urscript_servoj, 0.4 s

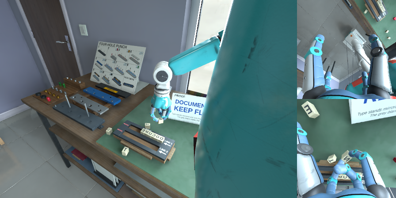R joints 7 69 -41 92 64 -60 -117, 308 -508 72, 0 0 -100, -74 68 0, 73, tips 0 -104 101, 16 0 124, 0 -17 79, -16 0 124. L joints 103 16 -68 89 -78 95 4, 348 -67 477, 0 0 -100, 0 -100 0, 126, tips 0 73 123, 73 0 123, 0 -73 123, -73 0 123. Torso joints 650. Base. Head -60 32. Camera 120 -78 466, 42 -73 -53, -87 -50 0
servoj([0.1267, 1.2044, -0.7157, 1.6045, 1.1218, -1.0416, -2.0475]) # right
rq_move(108) # right
set_thumb([0.000, -0.104, 0.101]) # right
set_index([0.016, 0.000, 0.124]) # right
set_middle([0.000, -0.017, 0.079]) # right
set_ring([-0.016, 0.000, 0.124]) # right
servoj([1.8039, 0.2867, -1.1816, 1.5451, -1.3533, 1.6532, 0.0747]) # left
rq_move(0) # left
set_thumb([0.000, 0.073, 0.123]) # left
set_index([0.073, 0.000, 0.123]) # left
set_middle([0.000, -0.073, 0.123]) # left
set_ring([-0.073, 0.000, 0.123]) # left
set_torso([0.650])
set_base([0.000, 0.000, 0.0000])
set_head([-1.0481, 0.5599])

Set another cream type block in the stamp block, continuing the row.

servoj([0.3320, 1.1270, -0.8475, 1.6525, 1.0808, -1.1524, -2.4619]) # right
set_index([0.009, 0.000, 0.122]) # right
set_middle([0.000, -0.017, 0.080]) # right
set_ring([-0.009, 0.000, 0.122]) # right
